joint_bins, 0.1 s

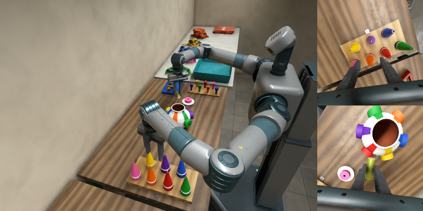R joints 92 28 -81 102 -87 100 -48, 589 -99 181, 0 -1 -100, 84 54 0, 23. L joints 112 68 -103 103 -80 95 -71, 547 462 206, 0 0 -100, -96 26 0, 62. Torso joints 650. Base. Camera 285 1012 930, 31 -75 -59, -94 -34 -5

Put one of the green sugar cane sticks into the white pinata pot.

129 120 127 127 129 127 135 41 128 128 128 128 128 128 128 123 128 128 128 128
